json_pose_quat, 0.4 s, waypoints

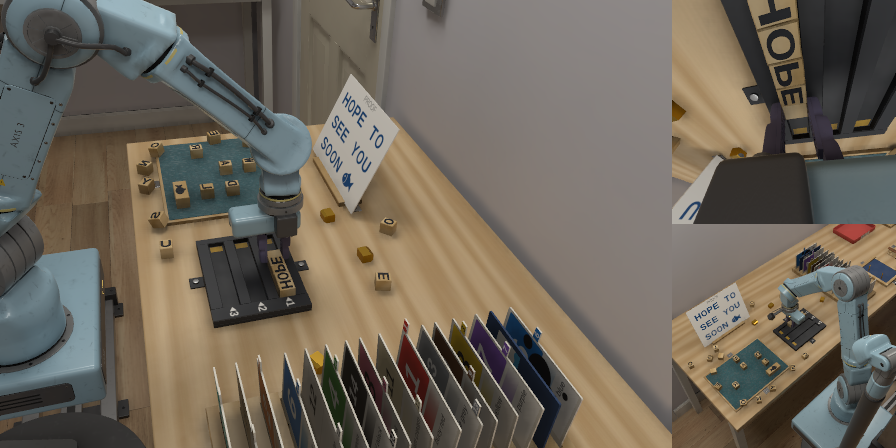R 483 -66 20, 0 0 -100, -100 0 0, 23. Camera 302 -829 632, 27 77 -58, 95 -30 5
{"arm": {"position": [0.483, -0.066, 0.020], "rotation": [0.000, -0.709, 0.705, -0.001], "gripper": 0.023}}

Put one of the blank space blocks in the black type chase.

{"arm": {"position": [0.484, -0.068, 0.020], "rotation": [-0.002, -0.708, 0.706, -0.004], "gripper": 0.033}}
